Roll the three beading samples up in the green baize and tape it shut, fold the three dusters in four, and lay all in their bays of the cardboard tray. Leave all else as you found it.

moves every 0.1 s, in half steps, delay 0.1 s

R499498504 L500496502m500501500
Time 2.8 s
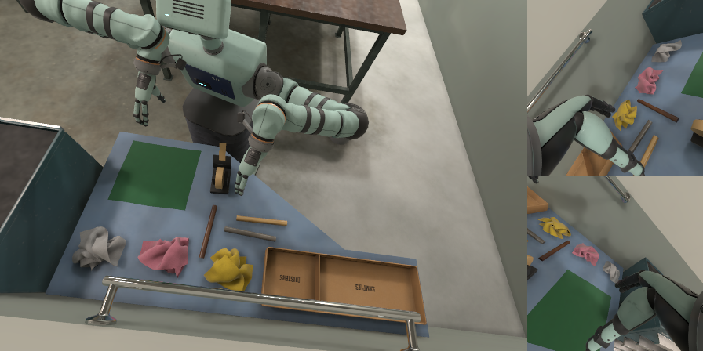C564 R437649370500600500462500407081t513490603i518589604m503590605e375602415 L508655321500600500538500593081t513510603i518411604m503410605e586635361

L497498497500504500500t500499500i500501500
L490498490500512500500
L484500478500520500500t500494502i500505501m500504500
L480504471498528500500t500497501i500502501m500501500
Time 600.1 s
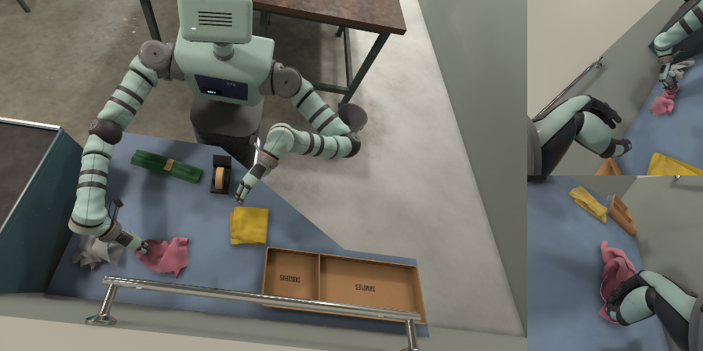C564 R425716282501600499585498447000t513537602i518546604m503549604e394672365 L507669312477590464548543577029t512482604i518440605m503440605e596666363

Rt501504499
Rt500504499i499497499m500499500
hold
Rm500499500
Rt501504499i500496499m500499500
hold
Rt501505498m500499500
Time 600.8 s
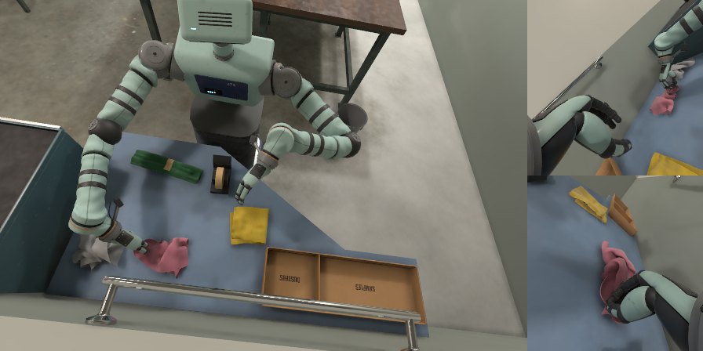C564 R425716282501600499585498447000t512539602i517545604m503546604e394672365 L507669312477590464548543577029t512482604i518440605m503440605e596666363

Ri500495499m500498500
hold
Ri499495498
R499498504t502506498i499495498
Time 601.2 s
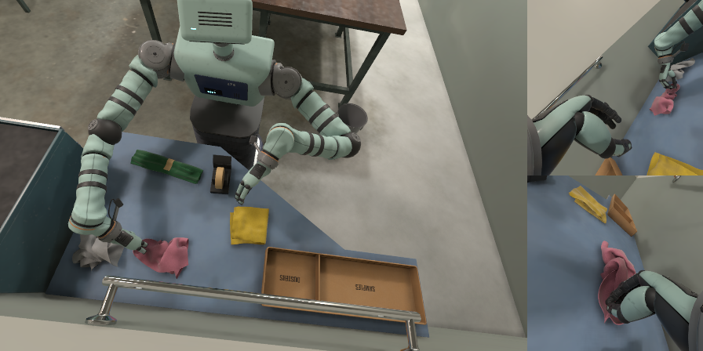C564 R424716282501600499585498447000t512539602i518545604m503545604e394672365 L507669312477590464548543577029t512482604i518440605m503440605e596666363

R499494504
R501486504500502500500
R503476503500504500500i500494498m500498499
R503476503498504500500t501498503i500498501m500497501
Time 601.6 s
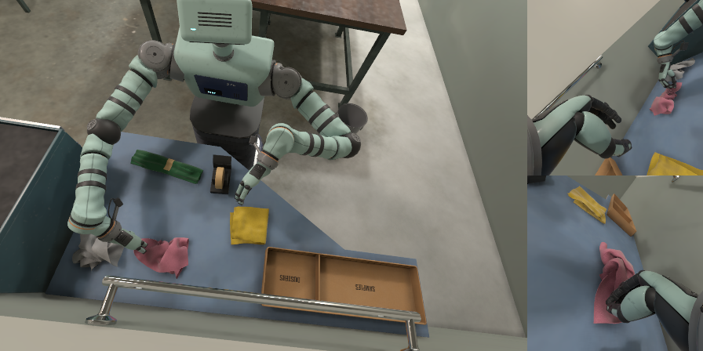C564 R425715282501600499584499446000t512539602i517545604m503545604e393672365 L507669312477590464548543577029t512482604i518440605m503440605e596666363

R503486505
Rt501500502i500496500m500496501
Rt501503500m500499500
Rt501503499m500499499
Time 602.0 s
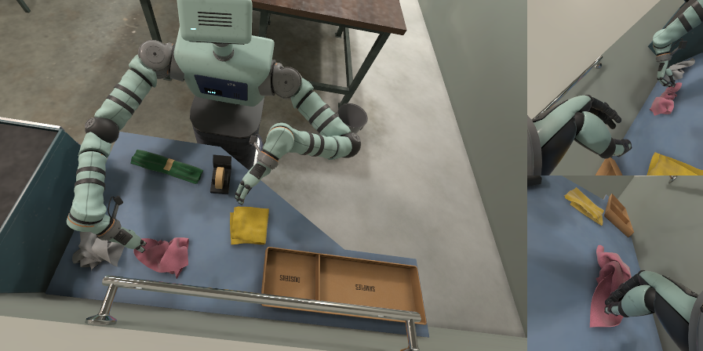C564 R425712282501600499583498445000t512537605i518545606m503543606e392671366 L507669312477590464548543577029t512482604i518440605m503440605e596666363

Rt501500499m500499499
hold
Rt501503499i499495499m500498500
Rt501504499m501498500
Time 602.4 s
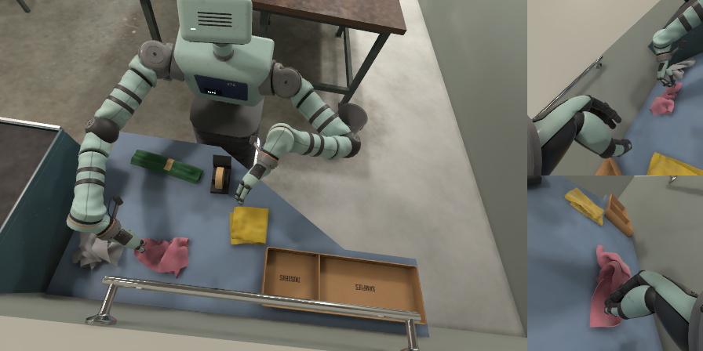C564 R425712282502600499583498445000t512536605i518544606m503543605e392671366 L507669312477590464548543577029t512482604i518440605m503440605e596666363

Rm501498499
Rt501502499i500498499m500499499
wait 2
Rt501504499i500499500
hold
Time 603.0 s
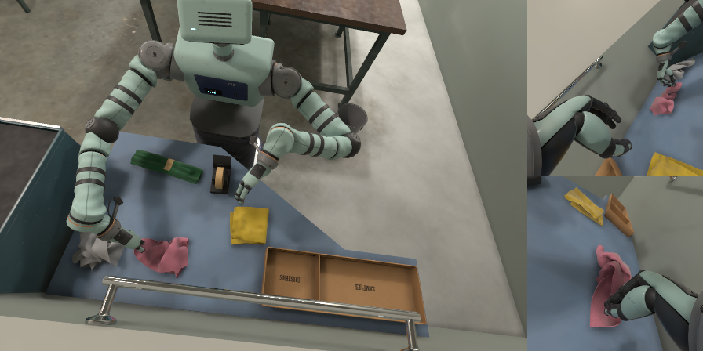C564 R425712282502600499583498445000t512535605i518541605m503542605e392671366 L507669312477590464548543577029t512482604i518440605m503440605e596666363

Rt501504499
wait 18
Rt501502499
hold
Rt501503499
Ri500498499m501499499
Rt501504499
hold
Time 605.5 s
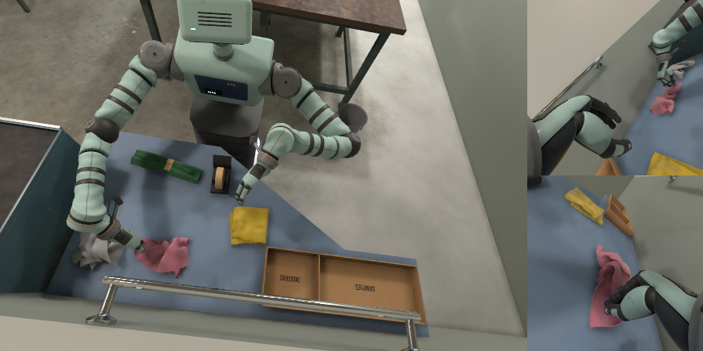C564 R425712282502600499583498445000t512535605i518542605m504542605e392671366 L507669312477590464548543577029t512482604i518440605m503440605e596666363

Rm500499500
hold
Rt500504499
Rt500503499i500501500
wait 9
R499494504500496500500t500502498i501501500
R499494504500494500500t500501499i501503501m500501500
R499494504500490500500t500494500i501511502m500507500
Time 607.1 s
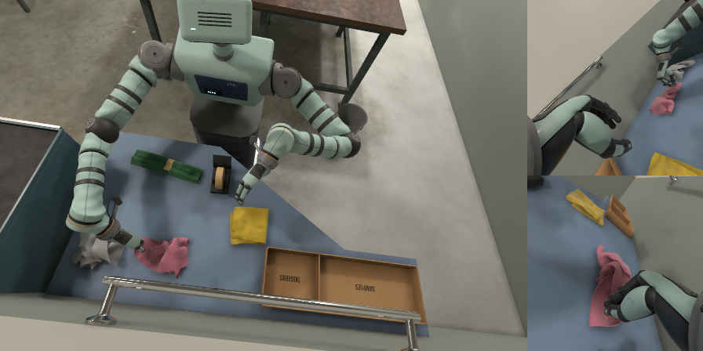C564 R425712282501600499584498446000t511534604i518541605m504542605e392671366 L507669312477590464548543577029t512482604i518440605m503440605e596666363

R499494506500486500500t500497500i501506501m500503500
R497494505500486500500t501493500i500511501m500507500
R497496505500488500500t501499500i500506500m500502500
R497496505500488500500t501494500i500509499m500507500
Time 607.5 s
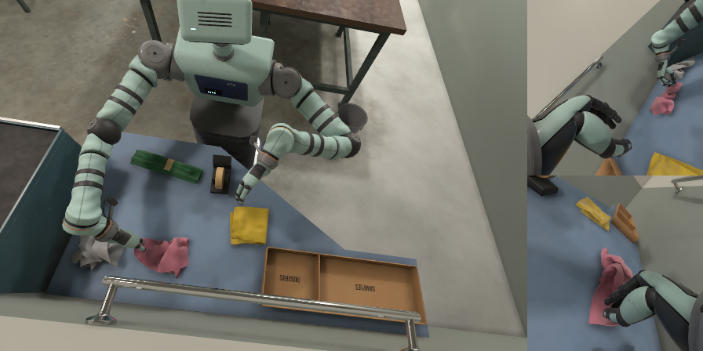C564 R424712283502600499589498455006t512529604i519547607m504548605e394670364 L507669312477590464548543577029t512482604i518440605m503440605e596666363

R495496505500486500500t500499500i500503499m500501500
R494496507500484500500t500494500i500507498m500506500
R494498507500480500500t500499500i500502499m500502500
R494498507500478500500t501494500i499506499m500507500
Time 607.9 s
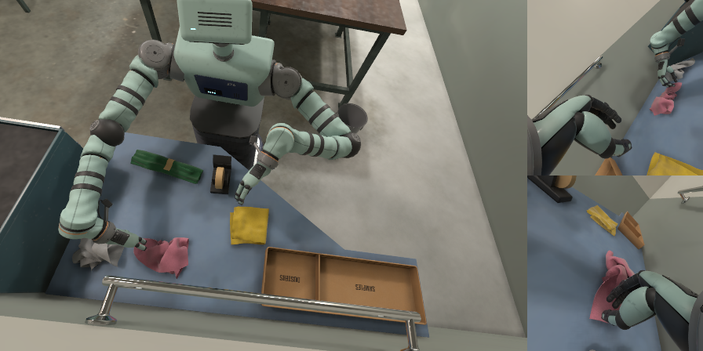C564 R423712283502600499594498466015t512525604i518553606m504553605e398669362 L507669312477590464548543577029t512482604i518440605m503440605e596666363

R496500509500478500500t501498500i499502500m500503500
R500504510500486500500t500494500i499506500m500506500
R501508513500494502500
R500508510t500496500
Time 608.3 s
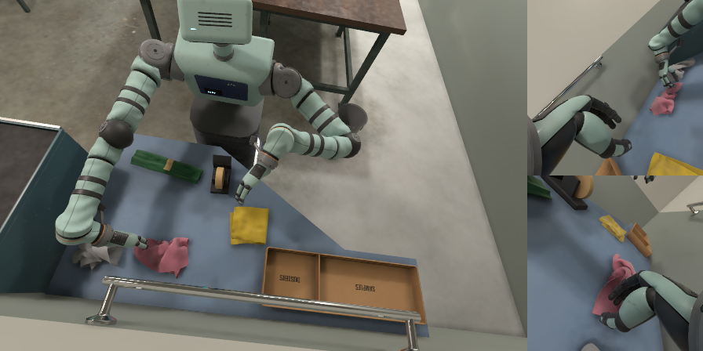C564 R423713283503600500598497479025t513521604i517558605m504558605e408663358 L507669312477590464548543577029t512482604i518440605m503440605e596666363

R500506508e531488490
R502500509500500500500m500501500e524488493
hold
hold
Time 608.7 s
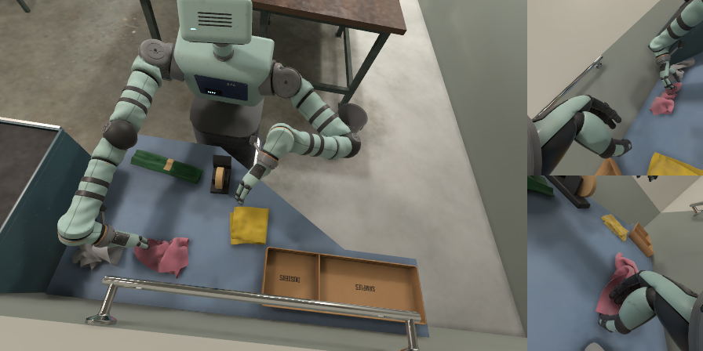C564 R422715283503600500598497479029t513518604i517560605m504560605e412662357 L507669312477590464548543577029t512482604i518440605m503440605e596666363

hold
R500496510
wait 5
R502498511e491510504
Re491510504
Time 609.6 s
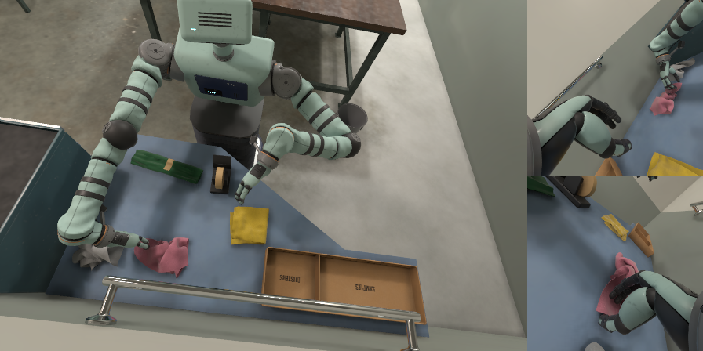C564 R422715283502600500598498479030t513518604i517560605m504561605e412662356 L507669312477590464548543577029t512482604i518440605m503440605e596666363

R500498510
hold
hold
hold
hold
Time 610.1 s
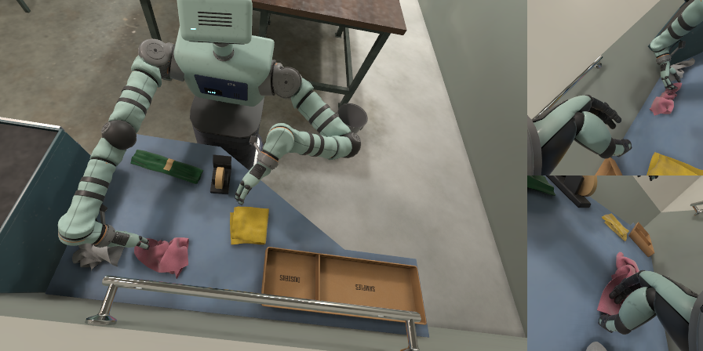C564 R422716284502600500598498479030t513518604i517560605m504561605e410663357 L507669312477590464548543577029t512482604i518440605m503440605e596666363

R502494509
Re496504501
hold
hold
hold
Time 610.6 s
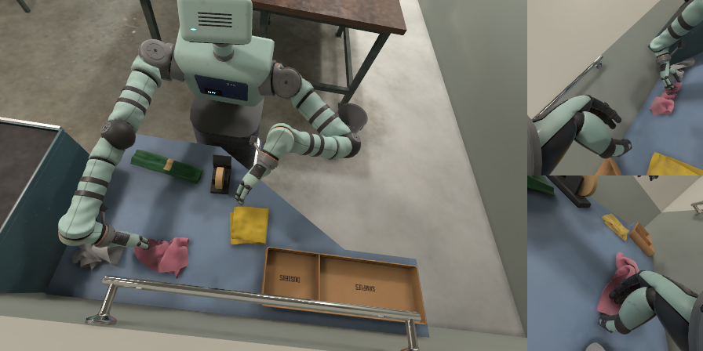C564 R422716284502600500598498479030t513518604i517560605m504561605e410663357 L507669312477590464548543577029t512482604i518440605m503440605e596666363

R502496511
hold
R500498510
R502500509
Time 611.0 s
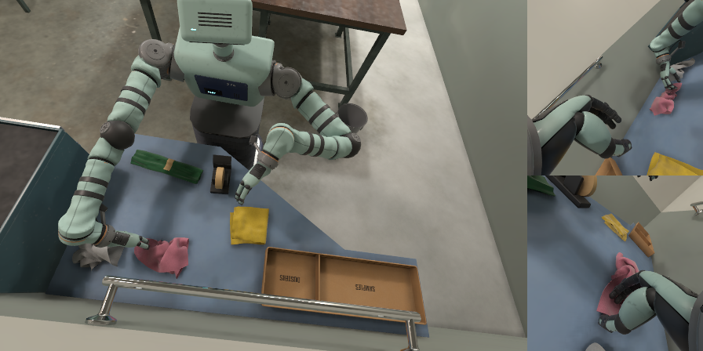C564 R422715284502600500598498479030t513518604i517560605m504561605e409664357 L507669312477590464548543577029t512482604i518440605m503440605e596666363

R502502509
hold
hold
R500502508t501501500i500499500
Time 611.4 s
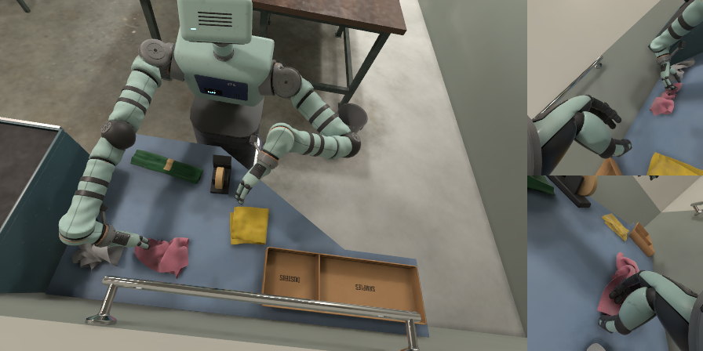C564 R423716284502600499598498479030t512517604i517560605m504561605e410663357 L507669312477590464548543577029t512482604i518440605m503440605e596666363

Rt501506499i500496499m500498499
R502502509t501511498i500493499m500496499
Rt502514497i500492498m500496499
R502500509m500497500
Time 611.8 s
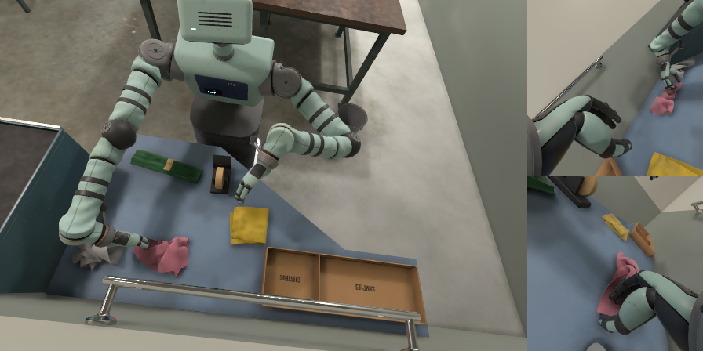C564 R422716284502600500598498479025t512520604i517557605m504559604e410663357 L507669312477590464548543577029t512482604i518440605m503440605e596666363

Rt501507499i500496500m500497500
Rt500504500i500497500m500497500
R500500510t500504500i500497500m500497500
Rt500502500m500497500
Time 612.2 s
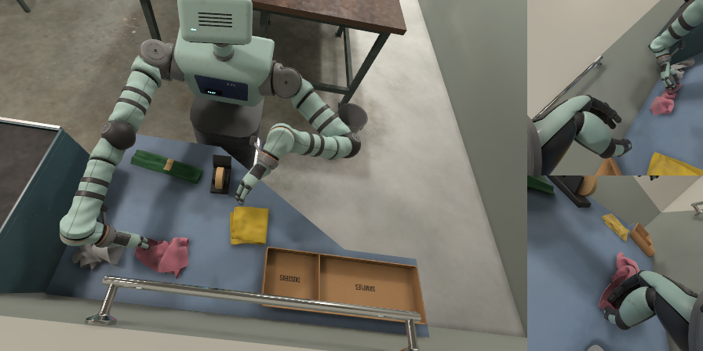C564 R423716284502600500598497480009t514532602i517551604m504555604e410664357 L507669312477590464548543577029t512482604i518440605m503440605e596666363

Rt500499500i500499500
Rt499498501
R500502508t499496502i500501501m500500501
hold
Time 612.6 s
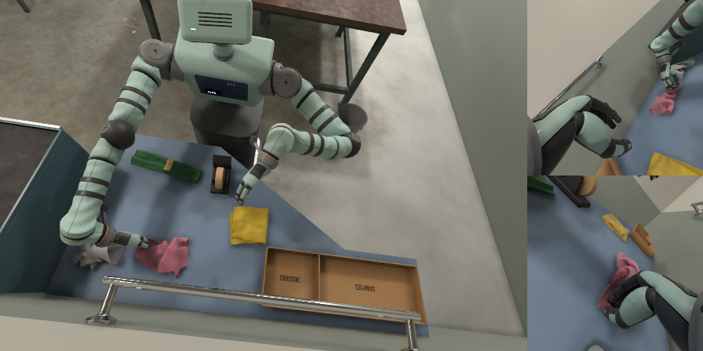C564 R423716284503600499598497479007t514532602i517550604m504552604e409664357 L507669312477590464548543577029t512482604i518440605m503440605e596666363

R500502510t499496501i500503501m500501501
Rt500498501i500502501
R500502508t500503500i500499500m500499500
Rt501508498i500496499m500497499
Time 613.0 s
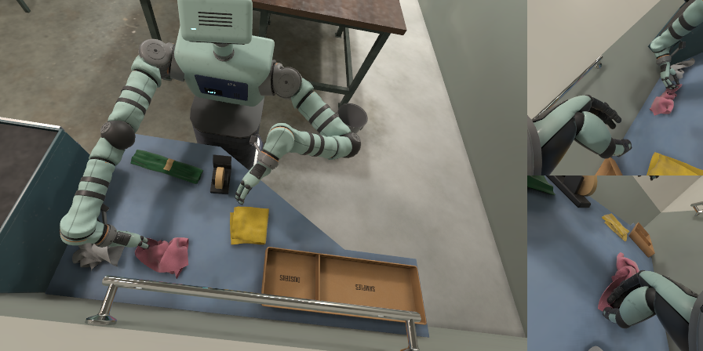C564 R423716284503600499598497479008t513531603i517550604m504552604e409664357 L507669312477590464548543577029t512482604i518440605m503440605e596666363

R502504509t501509497i500495498
Rt501508497i500495498m500497499
hold
R502502511i500496499
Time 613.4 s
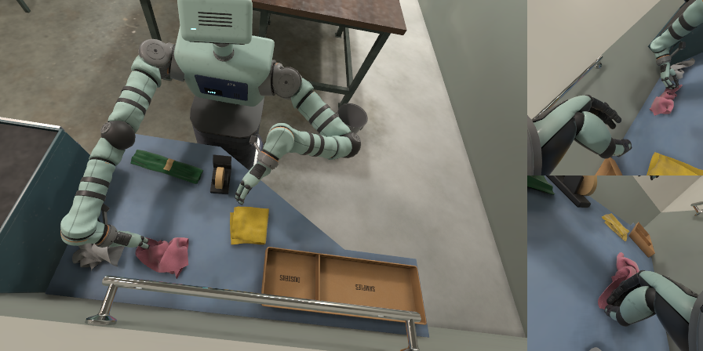C564 R423716284503600499598497479001t513535602i517547603m504549604e409664357 L507669312477590464548543577029t512482604i518440605m503440605e596666363

Rt501506498m500499500
hold
R500502508i500496499m500499500
Rt502506498
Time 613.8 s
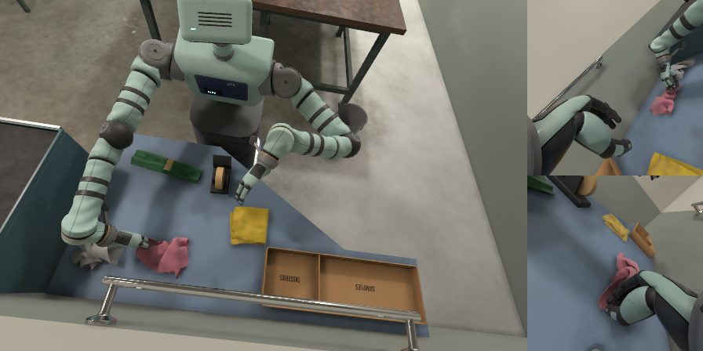C564 R424716284502600499598497479000t512536602i517547603m504548603e407665358 L507669312477590464548543577029t512482604i518440605m503440605e596666363

Rt502507498
Ri500496499m500499500
hold
Rt502507497i500495499m500499500
hold
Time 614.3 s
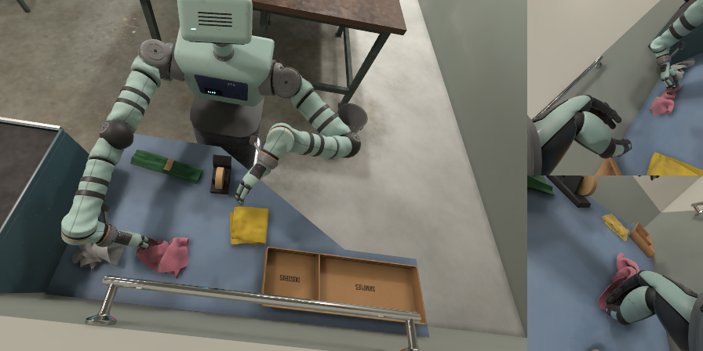C564 R424716284503600499598497479000t512536603i518547604m504547604e407665358 L507669312477590464548543577029t512482604i518440605m503440605e596666363

Rt502508497
Ri499495498m500498499
hold
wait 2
R498498508
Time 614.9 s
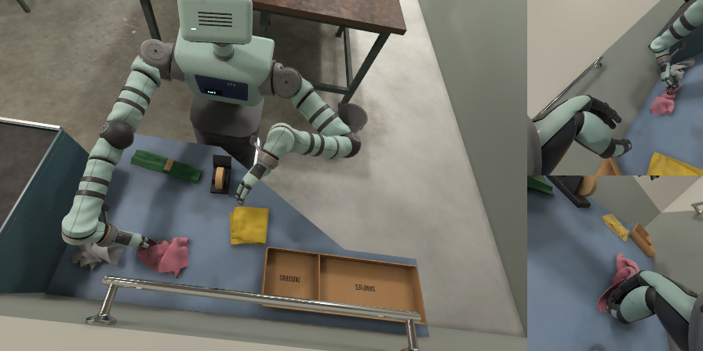C564 R424716284503600499598497479000t513539601i517545604m504547604e407665358 L507669312477590464548543577029t512482604i518440605m503440605e596666363

R500494508
R500490508
R500484510
R501480513
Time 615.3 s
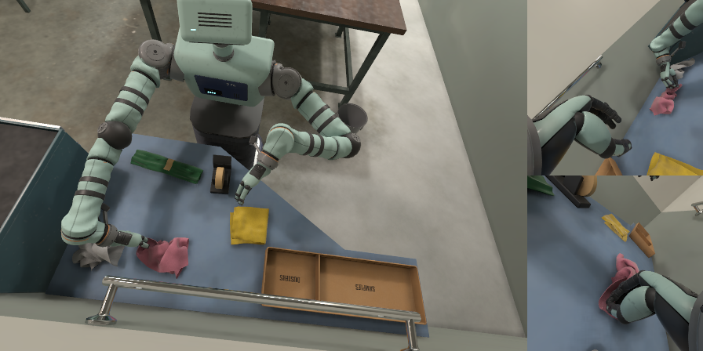C564 R424716284502600500598498479000t513539601i517545604m504547604e405666359 L507669312477590464548543577029t512482604i518440605m503440605e596666363

R503480513
R504482511
R502484509
R502488509
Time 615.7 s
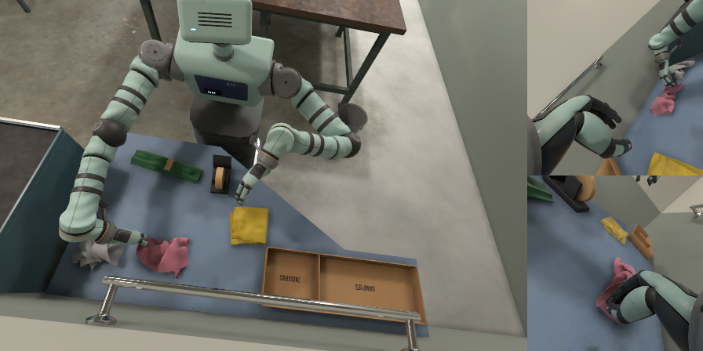C564 R424712285502600499598498479000t513539601i517546604m504547604e401666360 L507669312477590464548543577029t512482604i518440605m503440605e596666363

hold
hold
hold
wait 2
R500498502
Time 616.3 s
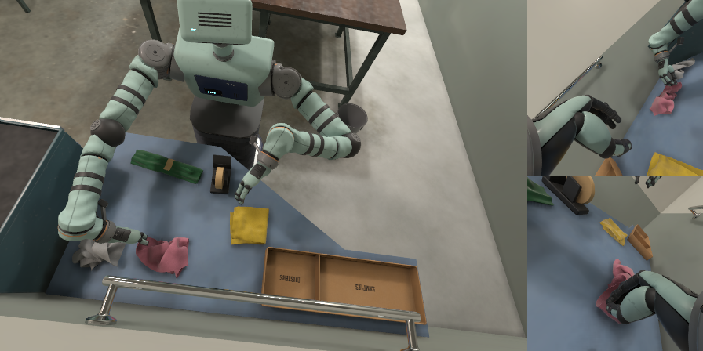C564 R424711286502600500598498479000t513539601i517546604m504547604e400666361 L507669312477590464548543577029t512482604i518440605m503440605e596666363

hold
hold
hold
R503488505500506500500
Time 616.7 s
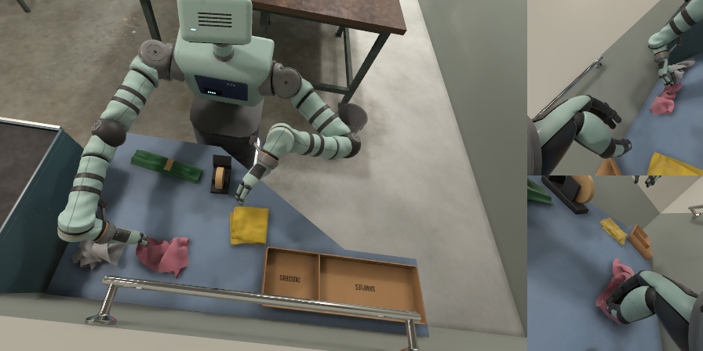C564 R424711285502600500598498479000t513539601i517546604m504547604e401666360 L507669312477590464548543577029t512482604i518440605m503440605e596666363

R507478506498510498500
R511470507498514498500
R513462505500518498500
R513456505500520498500
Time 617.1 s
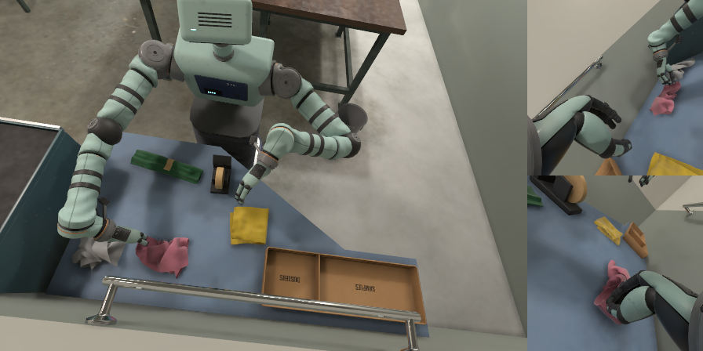C564 R426707285503600499596497473000t513539601i517546604m504547604e396666362 L507669312477590464548543577029t512482604i518440605m503440605e596666363

R515454507499522496500
R515452507497522495500
R515448505495522495500
R517444506495524493500
